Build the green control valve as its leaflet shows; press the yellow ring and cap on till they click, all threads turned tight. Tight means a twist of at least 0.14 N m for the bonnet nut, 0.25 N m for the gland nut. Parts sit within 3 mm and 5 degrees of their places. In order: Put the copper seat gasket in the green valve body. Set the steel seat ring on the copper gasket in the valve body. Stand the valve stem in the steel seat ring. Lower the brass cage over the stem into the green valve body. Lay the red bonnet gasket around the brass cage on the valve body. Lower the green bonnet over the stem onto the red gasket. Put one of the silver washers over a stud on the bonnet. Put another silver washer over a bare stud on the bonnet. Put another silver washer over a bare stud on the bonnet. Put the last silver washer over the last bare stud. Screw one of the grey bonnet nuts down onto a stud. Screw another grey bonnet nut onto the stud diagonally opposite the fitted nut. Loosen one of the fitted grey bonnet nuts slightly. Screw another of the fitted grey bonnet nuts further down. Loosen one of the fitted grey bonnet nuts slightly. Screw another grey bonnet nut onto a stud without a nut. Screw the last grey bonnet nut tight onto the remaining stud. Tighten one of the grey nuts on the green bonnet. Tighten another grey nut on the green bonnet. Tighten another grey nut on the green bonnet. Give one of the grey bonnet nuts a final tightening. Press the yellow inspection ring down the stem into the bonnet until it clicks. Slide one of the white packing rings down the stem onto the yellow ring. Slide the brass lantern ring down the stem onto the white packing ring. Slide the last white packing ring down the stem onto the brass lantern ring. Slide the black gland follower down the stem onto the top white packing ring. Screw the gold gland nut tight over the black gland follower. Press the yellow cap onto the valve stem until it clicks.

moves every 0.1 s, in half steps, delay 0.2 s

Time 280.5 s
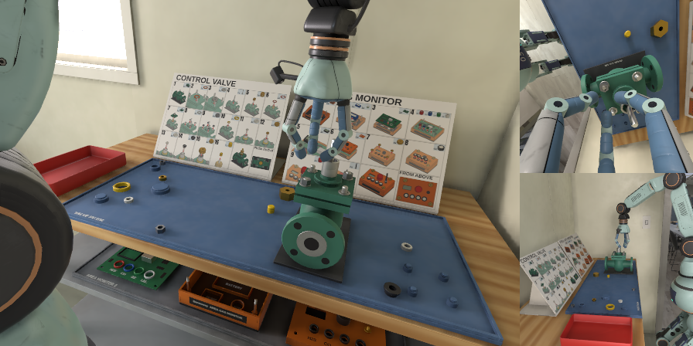C524 R527539369500600500594500535028t500478647i519511647m481511647e468442315

R548484525500560500500
R547498523500560500500
R547518523500560500500
R547540521499556498500
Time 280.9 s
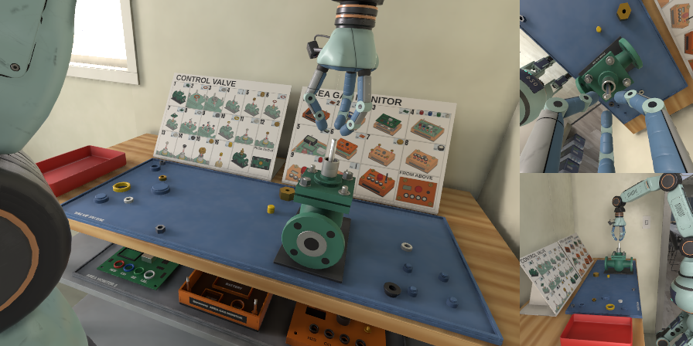C524 R536529374500600500600500494028t500478646i519511647m481511647e473445319

R535562515499544498500
R522574510500528500500
R511566504502514499500
R503548501
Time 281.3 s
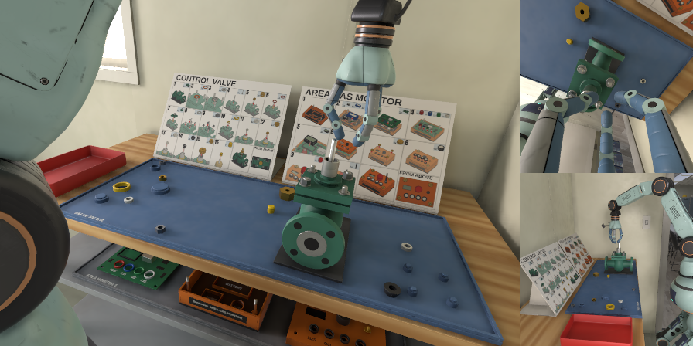C524 R546537378500600500589500455028t500478646i519511647m481511647e482450326

R500524500
R500508500500500500500
hold
hold
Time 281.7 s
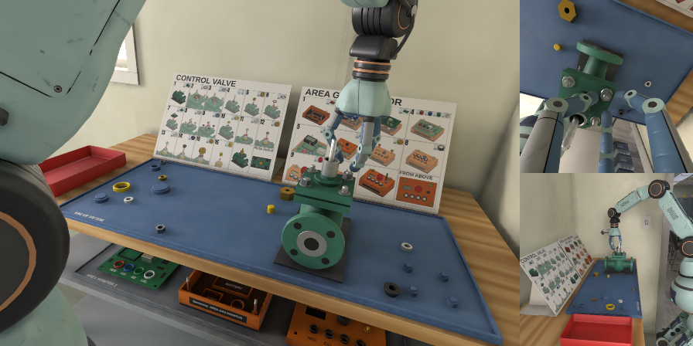C524 R547548379500600500586500449028t500478646i519511647m481511647e485453328

R499512498500502500500
R497524499
R499526498
R500520500
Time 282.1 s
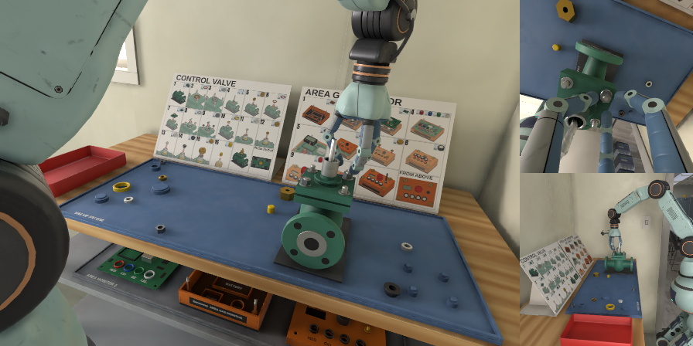C524 R547550379500600500586500448028t500478646i519511647m481511647e486453329

R500512500
hold
hold
Rt500505500i495497500m504497500
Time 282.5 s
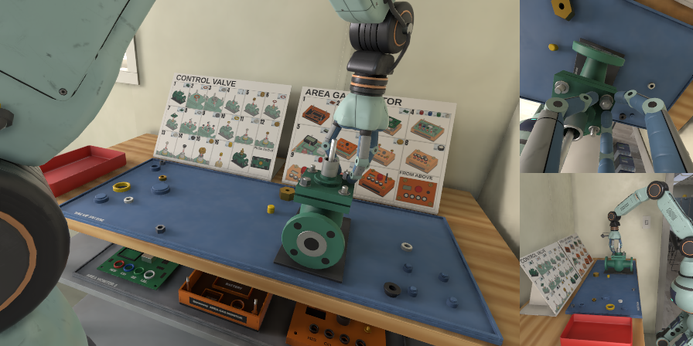C524 R547554379500600500586500448028t500478646i519511647m481511647e487454330

Rt500510500
Rt500505500i495497500m505497500
Rt500505500i495497500m505497500
Rt500501500i497498500m503498500
Rt500505498i495497497m504497497
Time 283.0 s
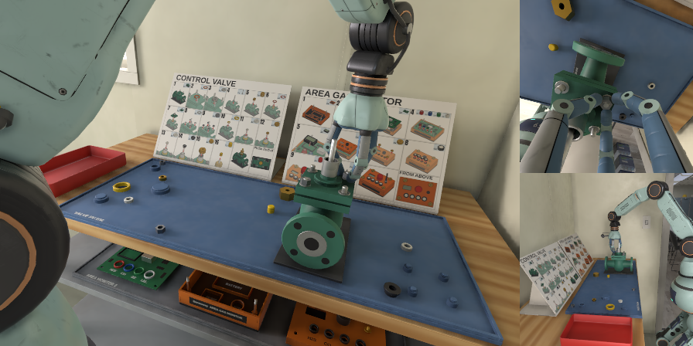C524 R547554379500600500586500448018t500484647i515509647m485509647e487454330

Rt500509496i491494494m509495494
R500500500t500512494i487492492m513493492
Rm512493493
Ri488493493
hold
R500498500499490498500
R500498500500476500500
R502498499500458500500
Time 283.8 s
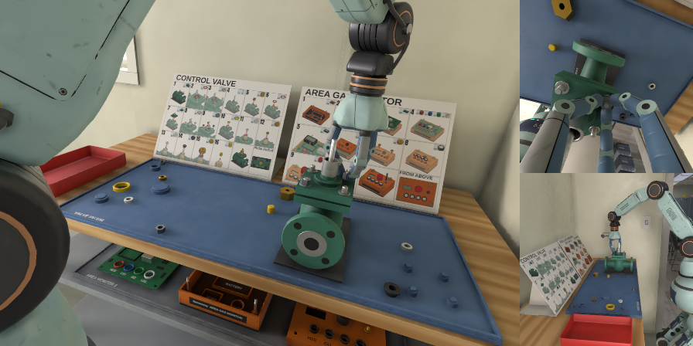C524 R547554379500600500586500448012t500486646i512507646m488507646e487454330

R502498499500448500500t500508496i492494495m509495495
R500498500500462500500t500503499i497498499m503499499
Rt500499500i501500500m500501500
R499498498500514500500t500497500i503501500m498502500
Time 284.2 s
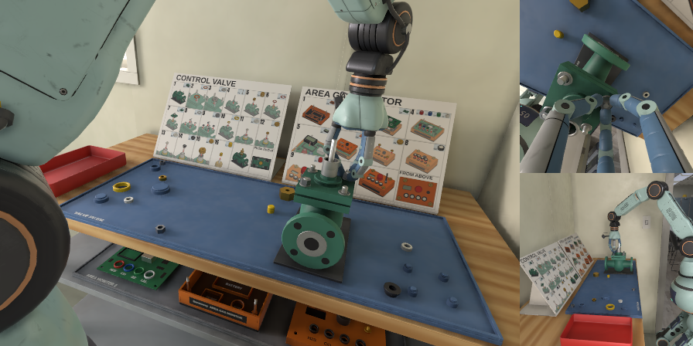C524 R547554379500600500597500474012t500486646i511508646m487506646e486454330

R499500498500540500500t500495500i505502500m497503500
R500500500500564500500t500492500i508503500m494505500
R500500500500582500500t500505500i497497500m504498500
R500500500500586500500t500506500i496497500m504498500
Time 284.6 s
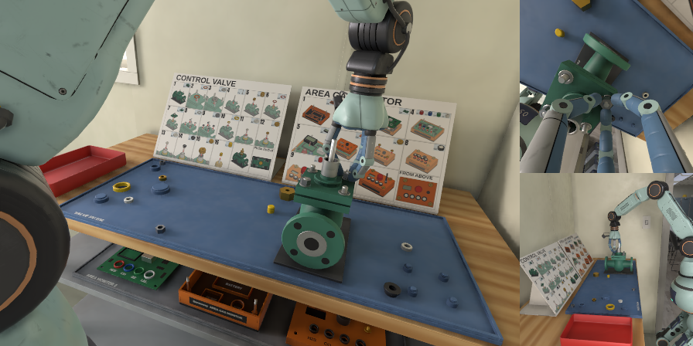C524 R547554379500600500594500466018t500482647i514509646m485508646e486454330

R500500500500580500500
R500500500499556498500t500502499i499500499m501499499
R502500499500528500500t500506497i493497497m506496497
R500500500500508500500t500510495i489494494m511493494
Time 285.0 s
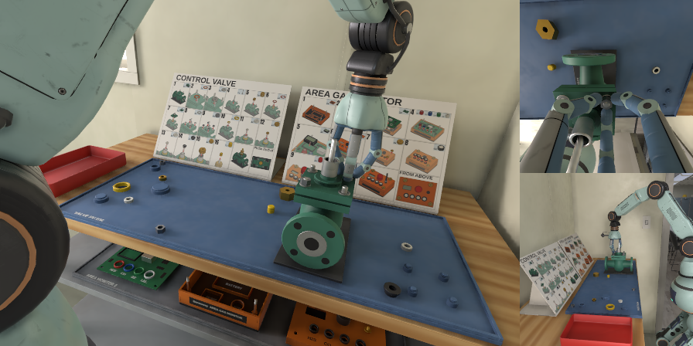C524 R547554379500600500557500418017t500484647i515508647m486509647e486454329

R500500500500492500500t500512494i487492492m513492492
R500500500500464500500i488493493
R500500500500438500500m512493493
R500498500500420500500
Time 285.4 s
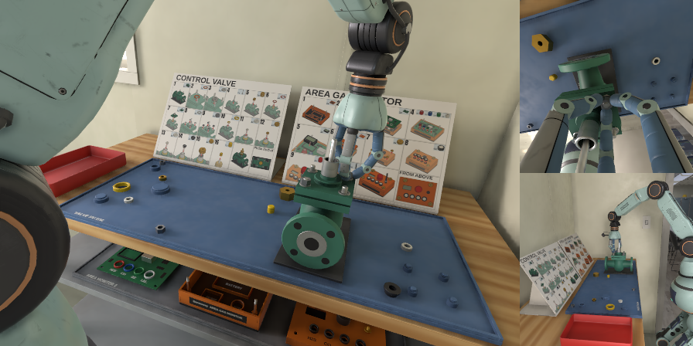C524 R547554379500600500549500413013t500485646i512507646m487507646e486454329

R500498500500412500500
R500500500500424500500
R500498500500440500500t500508496i492494495m509495495
R500498500500462500500t500503499i497498499m503498499
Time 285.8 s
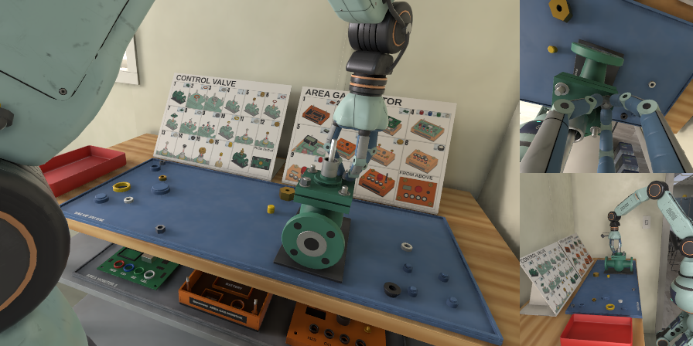C524 R547554379500600500588500453013t500485646i512507646m487507646e486454330

Rt500499500i501501500m499500500
R500500500500516500500t500497500i502502500m497501500
R502500499500540500500t500495500i504502500m496502500
R502500499500564500500t500493500i506503500m494504500
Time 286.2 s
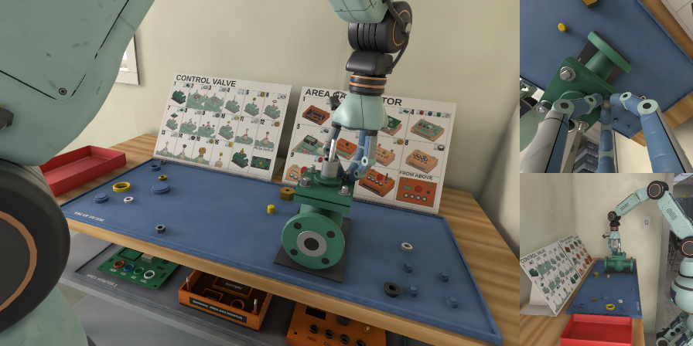C524 R547554379500600500598500481015t500484647i513508646m486508646e486454330

R500500500500582500500t500505500i497498501m503499501
R500500500500586500500t500505500i497498501m503498501
R500500500500580500500t500505500i496498500
R500500500500554500500t500500499i495498500m505497500
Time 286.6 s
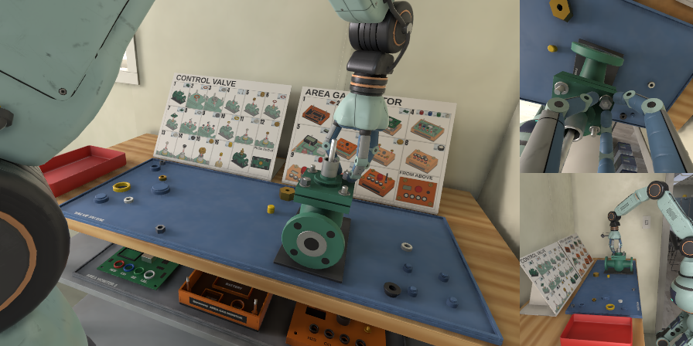C524 R547554379500600500580500440024t500480647i517510646m482510646e486454330

R500500500500530500500t500505498i494497497m506497497
R500500500500510500500t500510496i490494494m510494494
R500500500500492500500t500513494i487492491m514491491
R500500500500466500500m513491492
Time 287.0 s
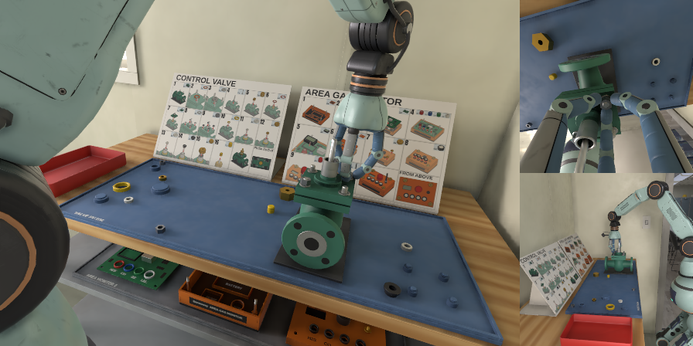C524 R547554379500600500547500412016t500483647i513507647m486509648e486454330

R500500500500448500500t500511495i488493493
R500498500500446500500
R500498500500454500500t500508496i491495495m509493494
R500498500500472500500t500503499i497498499m503498499
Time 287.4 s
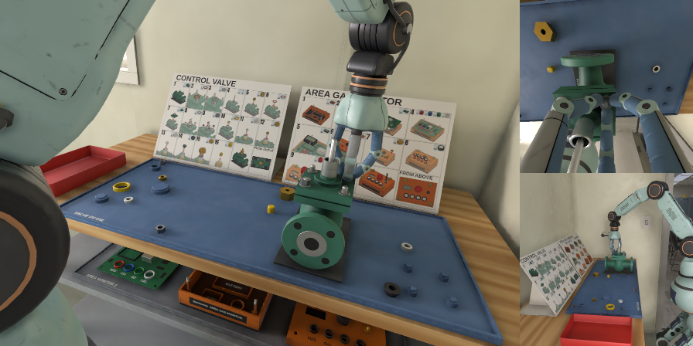C524 R547554379500600500561500420013t500485646i512507646m487508646e487454330

Rt500499500i501500500m499501500
Rt500497500i503501500m497502500
Rt500495499i504502499m496502499
Rt500493500i506504500m494502500
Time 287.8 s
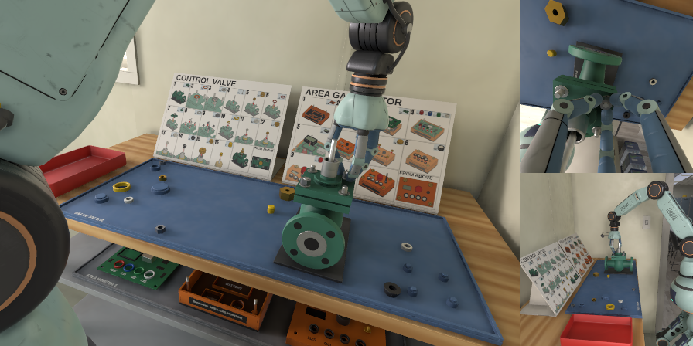C524 R547554379500600500580500440016t500484647i513507646m486509647e486454330

Rt500496500m496502500
hold
R500502500500498500500m499500500
R500502500500494500500
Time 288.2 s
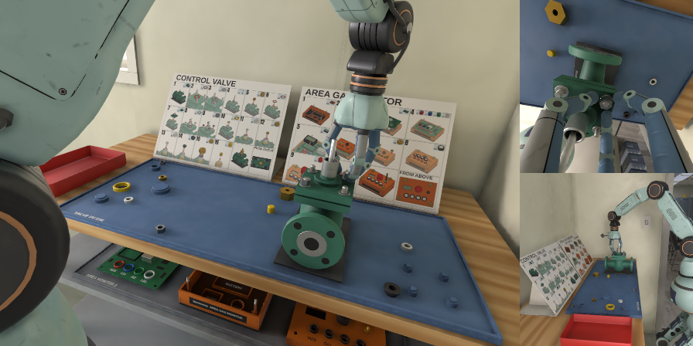C524 R547554379500600500580500440028t500477646i519511646m481511646e486454330

R500500500500490500500
hold
hold
hold
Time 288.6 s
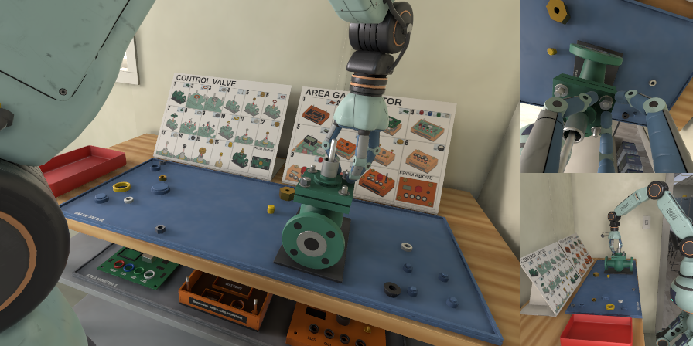C524 R547554379500600500582500443030t500477646i520511646m480511646e487454330

R500486500
R500468500500498500500i499500500m501500500
R499450498500496500500
R499434498500492500500
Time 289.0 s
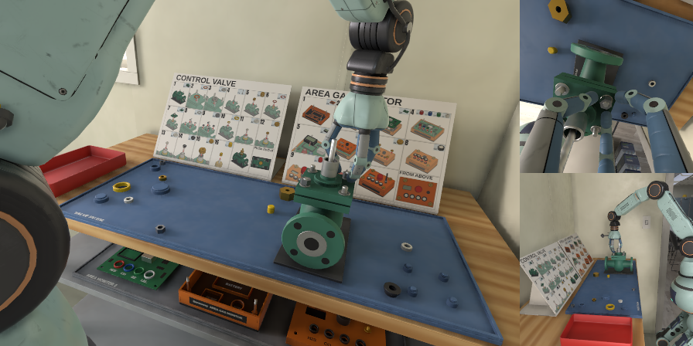C524 R547553379500600500583500444030t500477646i520511646m480511646e486454329

R498416501500490500500
R489410500500486500500
R458428499500480500500m499500500
R424458497500476500500
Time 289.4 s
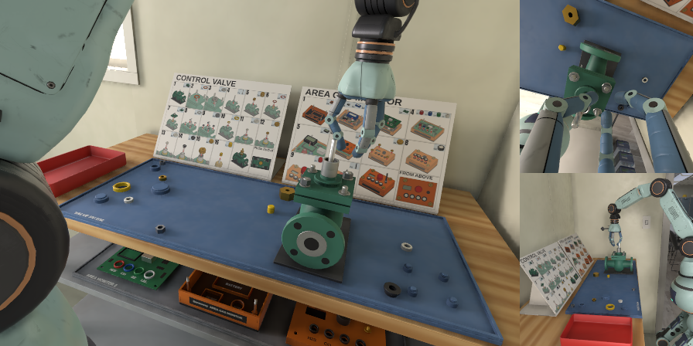C524 R547538379500600500586500449029t500477646i519511646m481511646e483451326

R406490496498476501500
R403512497499476503500
R403524497501474502500
R402528496501472502500
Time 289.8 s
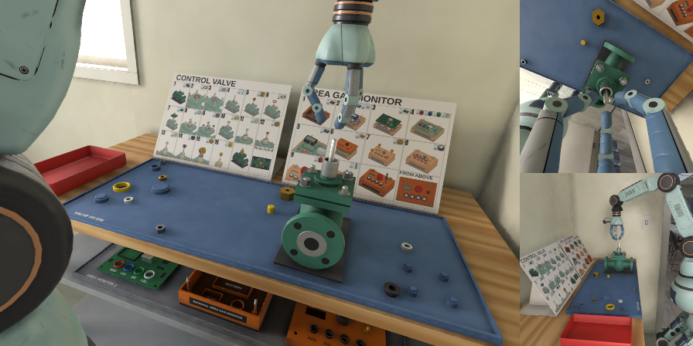C524 R533528378501600500593499464029t500477646i519511646m480511646e472445320

R400528496498474501500
R402528496498474501500
R402528496501474502500
R404528497501474502500
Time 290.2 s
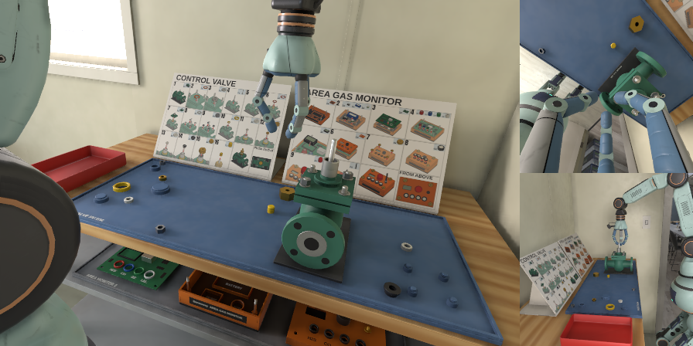C524 R514533378501600500598499481029t500477646i519511646m480511646e462441313

R403532497501474502500
R404536497501474502500
R408540495499474503500
R411546496499476503500
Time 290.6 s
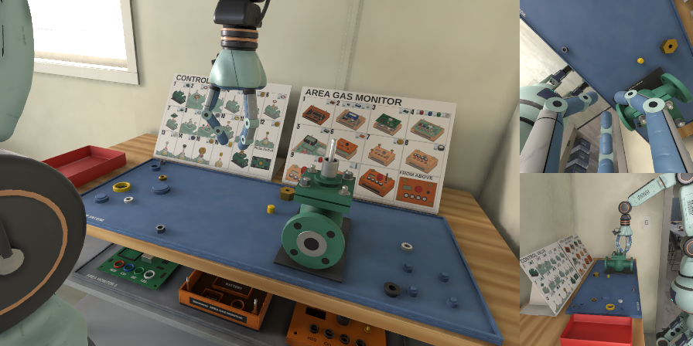C524 R489541377501600500600499503029t500477646i519511646m480511646e456439307

R413556497501476502500
R420564498501476502500
R434572499501478502500
R442582497501480502500
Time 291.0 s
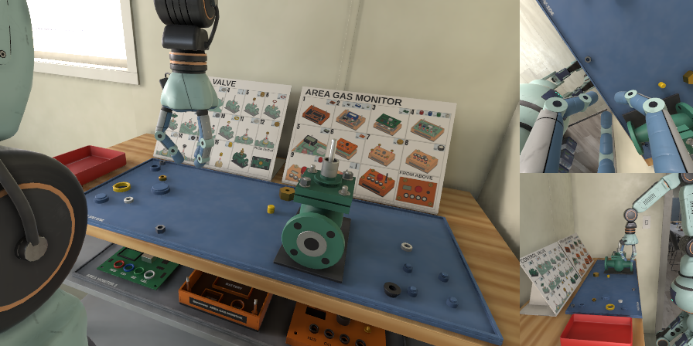C524 R469551376501600500597499523029t500477646i519511646m480511646e455439307

R455586498501482502500
R471584500501484502500
R485572500501488502500
R494550501501492502500
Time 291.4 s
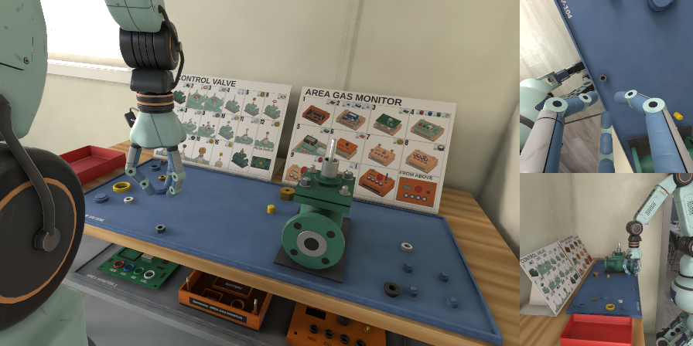C524 R457569376501600500593499538029t500477646i519511646m480511646e455441318

R497528499
hold
hold
hold
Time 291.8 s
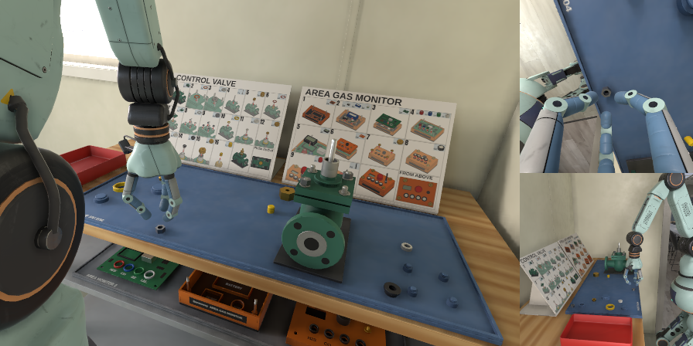C524 R454580376500600500590500544029t500477646i519511646m480511646e455445328

R500514500500496500500
R500528500500492500500
R501530502500492500500
R501526502
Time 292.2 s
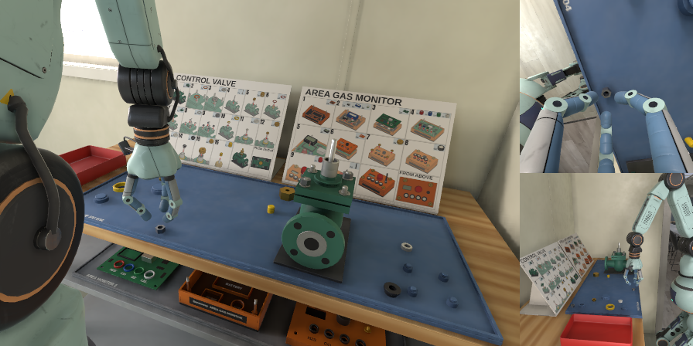C524 R454581376500600500589500545029t500477646i519511646m480511646e455446329

R500522500
R499518498
R500510500
hold
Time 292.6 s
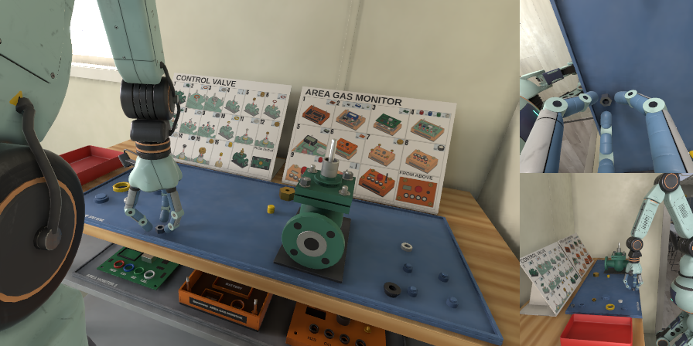C524 R454588376500600500588500548029t500477646i519511646m480511646e455448335

hold
Rt500504500i496498500m504498500
hold
Rt500504500i496497500m504498500
Rt500504500i496497500m504498500
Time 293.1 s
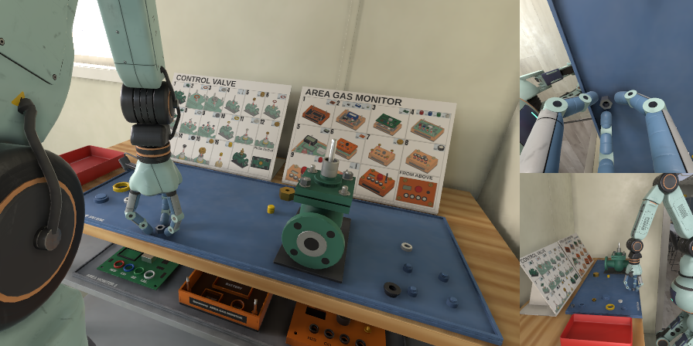C524 R454589376500600500588500548027t500478646i518511646m481511646e455449336

Rt500504500i496497500m504498500
Rt500504500i496498500m504498500
Rt500505500i496498500m504497500
Rt500502499i496498498m503498498
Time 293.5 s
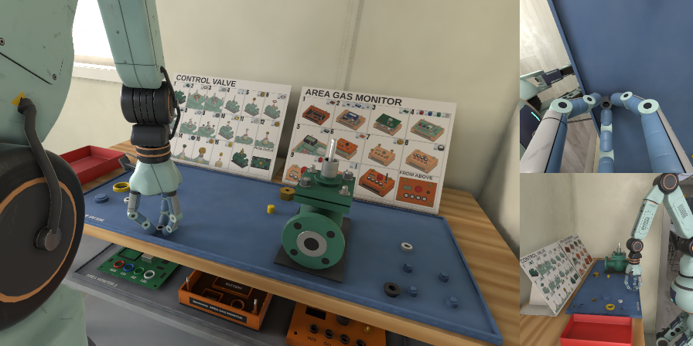C524 R454589376500600500588500548016t500484646i514508647m486508647e455449336

Rt500507496i490494494m509494494
Rt500511493i485491490m515491490
Rt500512493i485491490m516491490
Rt500512494m516492491
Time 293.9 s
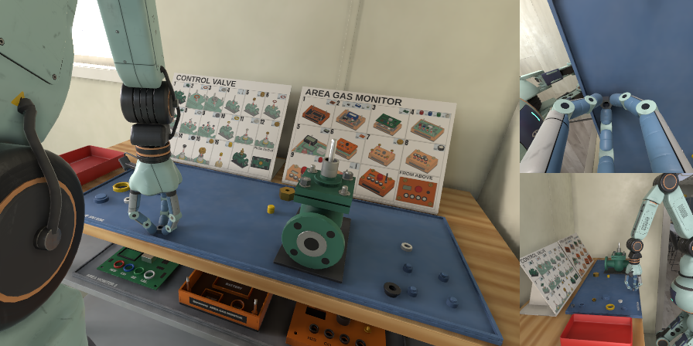C524 R454589376500600500588500548013t500485647i512507646m487507646e455449336

Ri486491491
hold
hold
R500488500
R500476500500498500500
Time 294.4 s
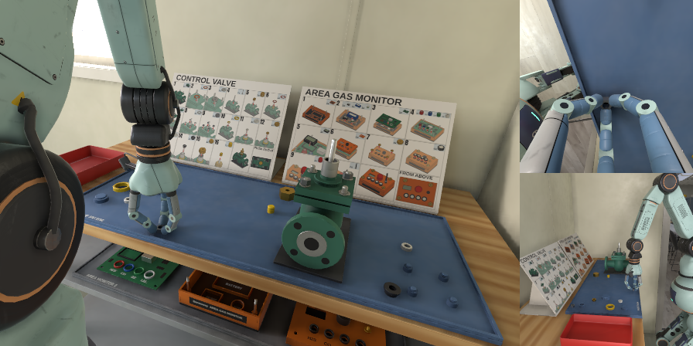C524 R454589376500600500588500548012t500486646i511507646m487507646e455449336

R504462500500496500500
R514452502500494500500
R542446505500486500500
R568444509500478500500
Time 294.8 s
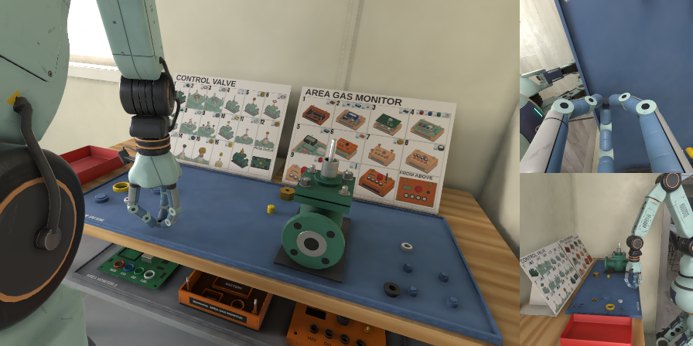C524 R455584376500600500587500549012t500486646i511507646m487507646e455447331

R582448512500474500500
R588452511500472500500
R591456512499472498500
R593456513499470498500
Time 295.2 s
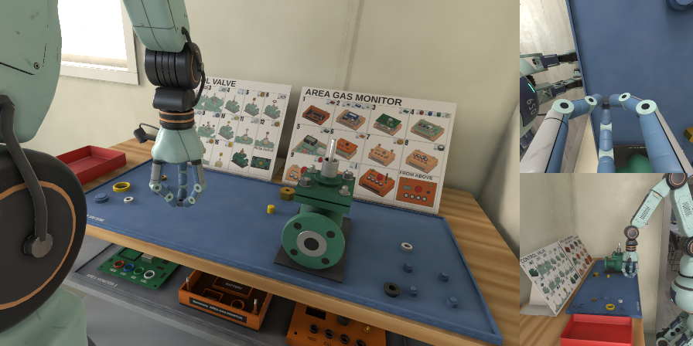C524 R465573377500600501580500560012t500486646i511507646m487507646e458443322

R593458513499470498500
R595460512499472498500
R595462512499472498500
R593462513499472498500
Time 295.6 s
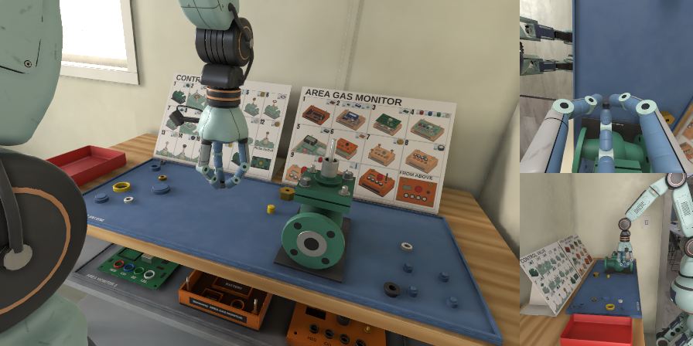C524 R488562380500600501563500578012t500486646i511507646m487507646e461443319

R593460513499470498500
R594460510500470500500
R593464511500472500500
R588470511499474498500
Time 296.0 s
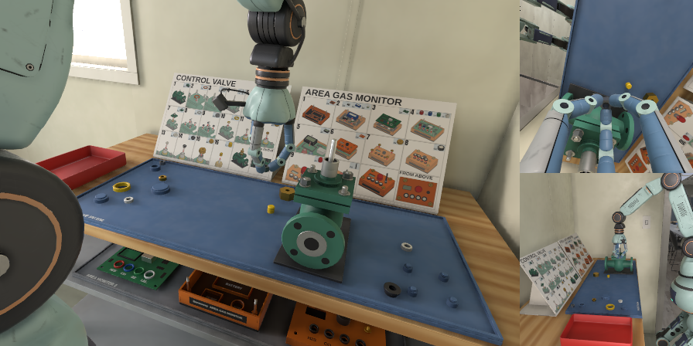C524 R509553383500600500545500589012t500486646i511507646m487507646e467444322

R572482509501478497500
R552496508501484497500
R528502503
Ri487491492m516493491
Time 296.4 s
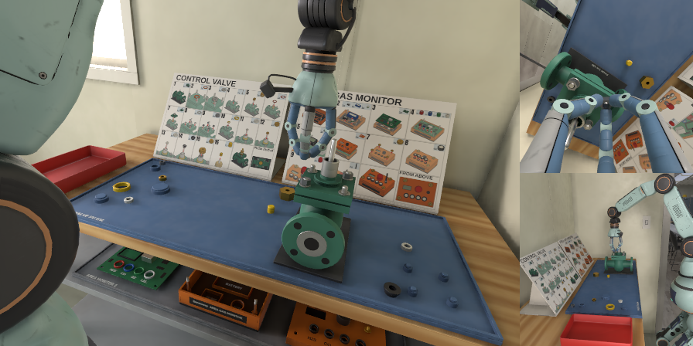C524 R527546385499600500526500596011t500486646i511507646m487507646e475448326

hold
hold
hold
R501510502
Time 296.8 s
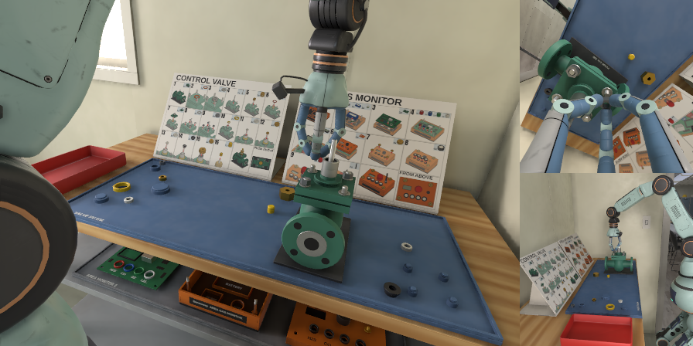C524 R531547385500600500523500597012t500486646i511506646m488507646e476449327

R501520502
R501522502
R501516502
R500512500
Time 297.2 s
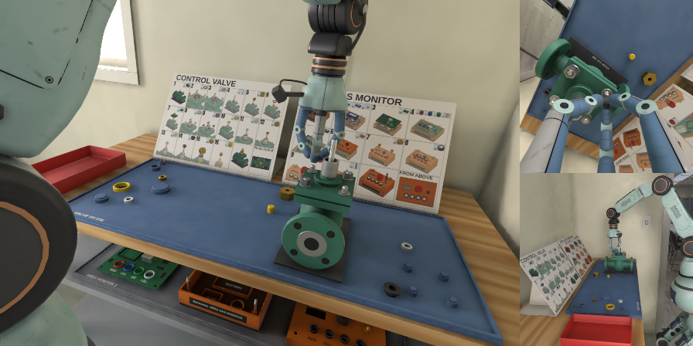C524 R531549385500600500523500597012t500486646i512506646m488507646e477449328

R498512501
hold
hold
R500496500
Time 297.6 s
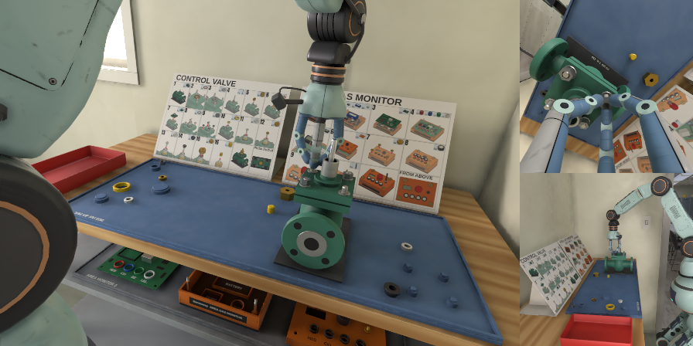C524 R531551385501600500523499597011t500486646i511506646m488507646e478450329

R499484498
R500476500
R500476500
R500484500
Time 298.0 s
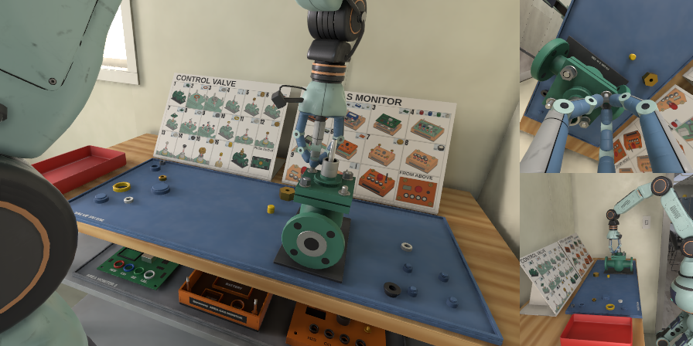C524 R531550385500600500523500597012t500486646i512506646m488507646e477450328

hold
hold
hold
hold
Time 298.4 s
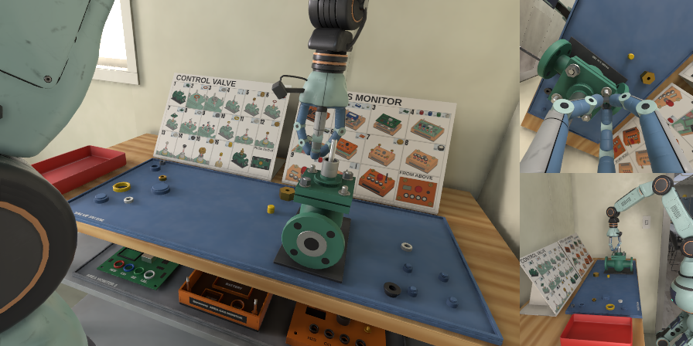C524 R531546385500600500523500597012t500486646i512506646m488507646e476449327

R500512500
R500522500
R500520500
R500514500
R500514500
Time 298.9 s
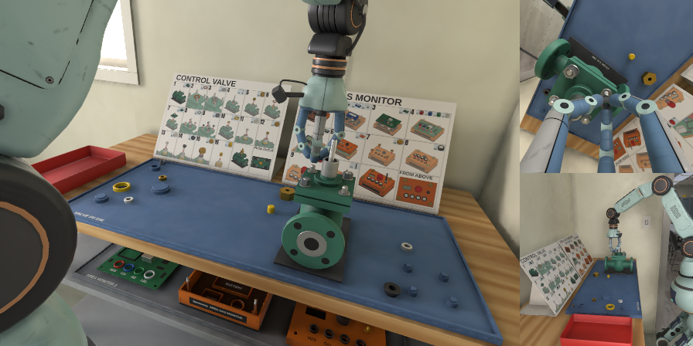C524 R531549385500600500523500597012t500486646i512506646m488507646e477450328

R500514500
hold
hold
Ri485491491m514492492
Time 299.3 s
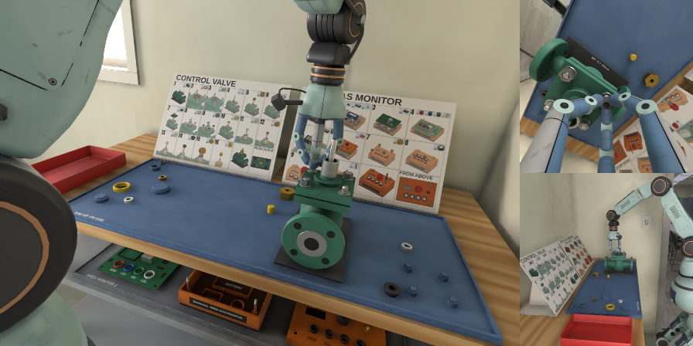C524 R531552385500600500523500597012t500486646i512506646m488507646e478450329

hold
R501500502500504500500
R501500502500532500500t500511495i486492492m513492493
R502500499500564500500
R500500500500578500500i486493492m512492493
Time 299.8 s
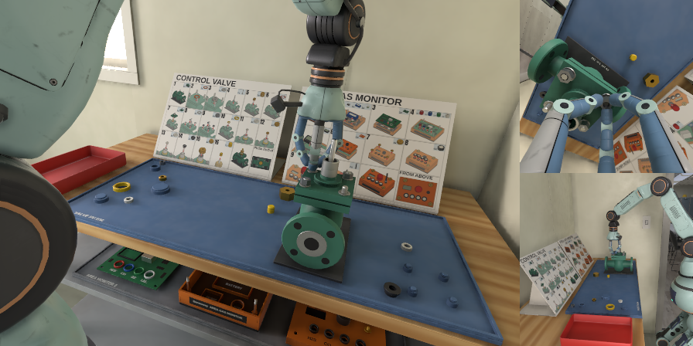C524 R531552385500600500524500597012t500486646i512506646m489507646e478450329

R500500500500578500500m511492493
R500500500500578500500t500510495i487494493
R500500500500574500500t500508496i490495495m509494495
R503500501500550500500t500503499i497498499m503498499
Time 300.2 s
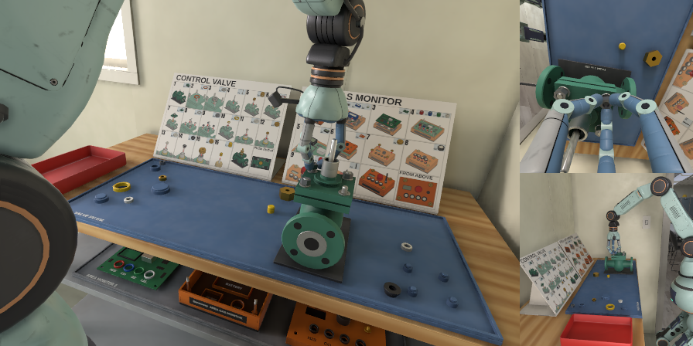C524 R531552385500600500571500571012t500485646i512506646m488507646e478450329

Rt500499500i501500500m499501500
R500500500500484500500t500497500i503502500m498502500
R500500500500454500500t500496500i504503500m496503500
R500500500500424500500t500493500i507505500m493504500
